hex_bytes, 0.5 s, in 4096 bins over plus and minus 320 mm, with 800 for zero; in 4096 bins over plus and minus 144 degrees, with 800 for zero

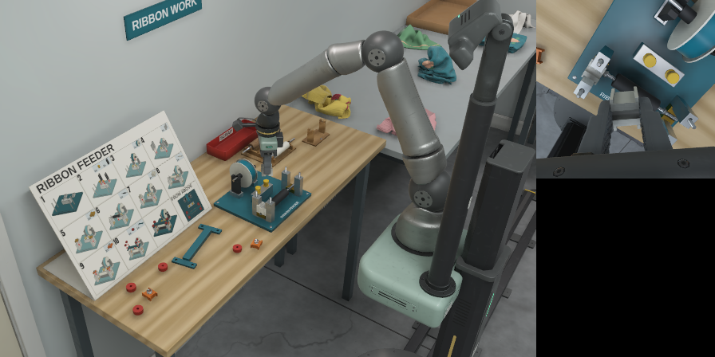R 8 1006 1470, -1 100 0, -9 0 100, 25. Base. Camera 1174, 1 58 81, 100 -1 0

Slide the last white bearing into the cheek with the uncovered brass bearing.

6099CD8CA800800A08D36800800800
